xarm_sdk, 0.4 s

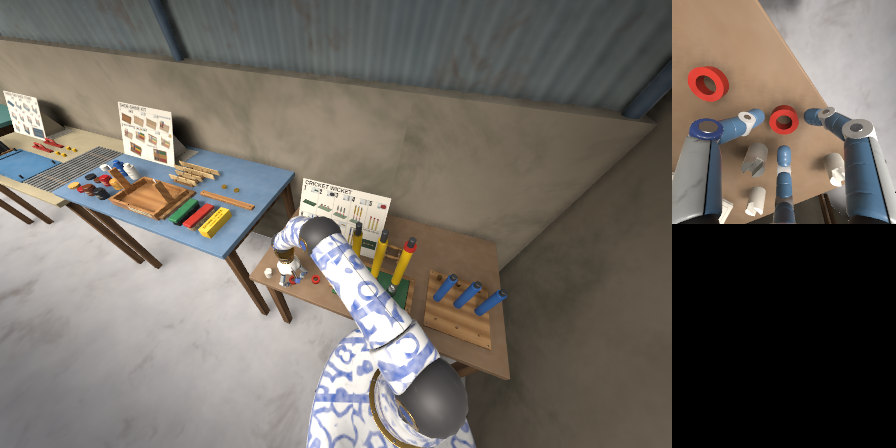R 488 353 34, 0 -1 -100, -4 100 -1, 52, tips 0 -34 146, 29 17 146, -30 17 146. Base. Camera 19 153 917, 66 2 -75, 2 -100 0
arm.set_servo_cartesian([488.4, 353.0, 34.4, -179.7, -0.2, -177.8])
arm.set_gripper_position(312)
arm.move_thumb(0.0, -33.8, 146.3)
arm.move_index(29.5, 17.2, 146.3)
arm.move_middle(-29.7, 17.3, 146.1)
base.move(0.0, 0.0, 0.0)

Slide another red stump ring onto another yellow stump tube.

arm.set_servo_cartesian([487.9, 352.6, 15.2, -179.8, 0.0, -177.8])
arm.set_gripper_position(240)
arm.move_thumb(0.0, -27.1, 146.3)
arm.move_index(23.1, 14.0, 146.3)
arm.move_middle(-25.0, 14.2, 146.1)
base.move(0.1, 0.1, 0.0)
